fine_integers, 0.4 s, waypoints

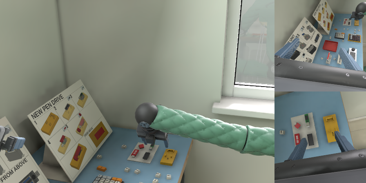R 478 -595 90, -10 -54 -84, -99 17 0, 76. L 747 6 441, 22 -84 -50, -93 -3 -35, 110. Camera 367 509 727, 15 -92 -35, -99 -15 -3
47796,-59521,8974,17106,-20259,5046,7594,74716,598,44058,15501,-18334,12476,11000

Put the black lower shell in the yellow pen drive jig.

52133,-60622,4736,17140,-20322,5094,2972,74824,542,43997,15489,-18330,12490,11000
